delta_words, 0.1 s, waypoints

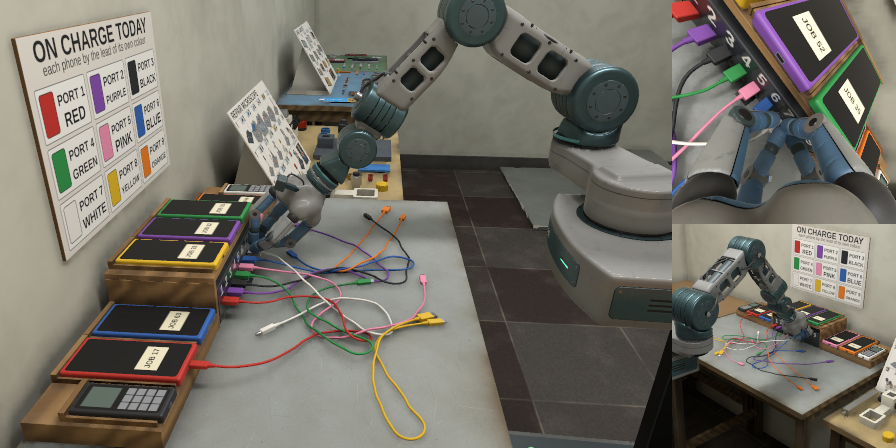R -147 478 946, -71 70 -7, -10 -1 99, 12, tips 0 -20 158, 7 0 156, 0 11 158, -7 0 155. Base. Camera 530, 0 42 91, 100 0 0

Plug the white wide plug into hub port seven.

R left 1 up 2 near 1 tipleft 1 close 12t500505495i502500495m500498493r497500496 B500500500
